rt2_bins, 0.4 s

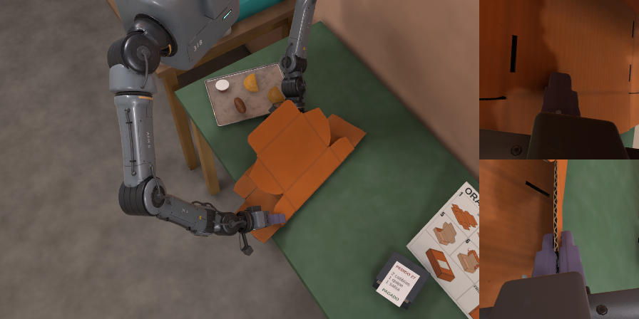R 410 -173 37, 48 71 -52, 61 16 77, 7. L 308 103 20, 48 -62 -62, -24 -77 58, 0. Base. Camera 823 -811 1618, -35 40 -85, 82 57 -7

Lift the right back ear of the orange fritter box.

0 127 128 127 123 116 130 244 128 128 128 128 128 128 255 128 128 128
